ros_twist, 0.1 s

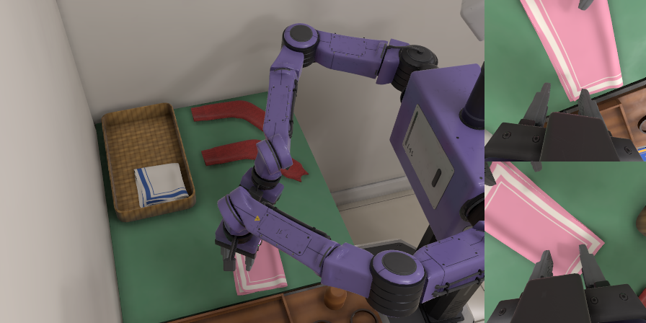R 521 -47 832, 27 11 -96, 74 -66 13, 45. L 576 79 847, 1 0 -100, -83 56 -1, 48. Base. Camera 688 678 1976, -12 -61 -78, -98 19 1

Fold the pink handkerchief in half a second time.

right_twist: {linear: {x: -0.069, y: 0.058, z: -0.019}, angular: {x: 0.33, y: -0.28, z: -1.20}}
right_gripper: {position: 0.048}
left_twist: {linear: {x: 0.034, y: -0.041, z: 0.010}, angular: {x: 0.02, y: 0.02, z: -1.02}}
left_gripper: {position: 0.048}
cmd_vel: {linear: {x: 0.000, y: 0.000}, angular: {z: 0.00}}
